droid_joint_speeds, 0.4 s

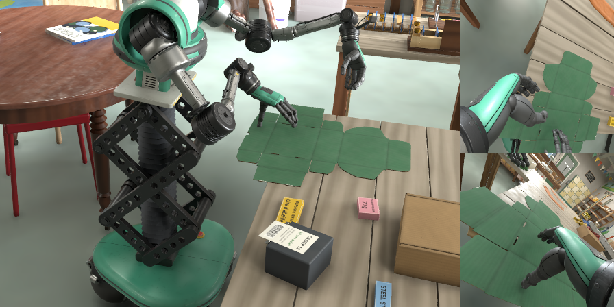R joints 48 18 -87 119 -7 -104 85, 368 48 828, 21 -5 -98, 98 -3 21, 96, tips 15 -12 123, 21 106 124, 4 106 126, -13 107 122, -28 104 102. L joints 50 32 -16 75 68 -96 66, 576 209 947, -25 -84 -48, -62 -24 75, 51, tips 16 -17 124, 21 -82 125, 4 -85 125, -12 -85 122, -28 -87 109. Torso joints 255. Base. Camera 608 -1784 1710, -18 86 -48, 97 23 3

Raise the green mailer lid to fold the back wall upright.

[-0.02, 0.01, -0.25, -0.03, -0.42, 0.00, 0.15, 0.00, 0.000, 0.000, 0.000, 0.000, 0.000, 0.000, 0.000, 0.000, 0.000, 0.000, 0.000, 0.000, 0.000, 0.000, 0.000, -0.01, -0.21, 0.14, -0.48, 0.11, 0.21, 0.21, 0.55, -0.005, 0.023, 0.006, 0.000, 0.005, 0.002, 0.000, 0.011, 0.002, 0.000, 0.015, 0.000, 0.000, 0.013, 0.000, 0.000, 0.000, 0.000, 0.000]
